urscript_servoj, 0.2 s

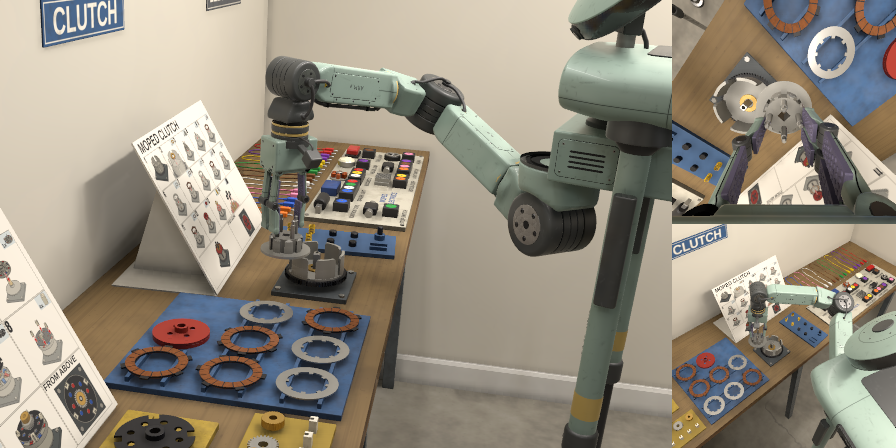R joints 36 111 -74 104 -66 99 -79, 654 158 961, 1 0 -100, 47 88 1, 45. Torso joints 581. Base. Camera -13 1371 1426, 40 -86 -32, -89 -44 6
servoj([0.6350, 1.9330, -1.2991, 1.8187, -1.1571, 1.7212, -1.3817])
rq_move(159)
set_torso([0.581])
set_base([0.000, 0.000, 0.0000])

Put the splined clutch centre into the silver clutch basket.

servoj([0.7552, 1.9214, -1.2514, 1.9097, -1.1308, 1.7364, -1.4004])
rq_move(171)
